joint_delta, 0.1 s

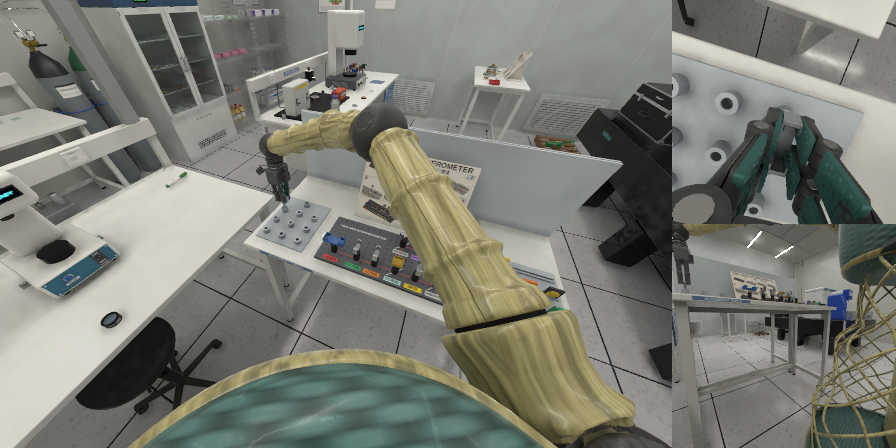R joints 105 -5 45 54 -47 -66 -17, 922 131 952, 0 0 -100, 86 -50 0, 16. Torso joints 707. Base. Camera 132 -10 1557, 70 -8 -71, -12 -99 0

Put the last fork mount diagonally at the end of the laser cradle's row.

R522510517512497479505485 B500500500
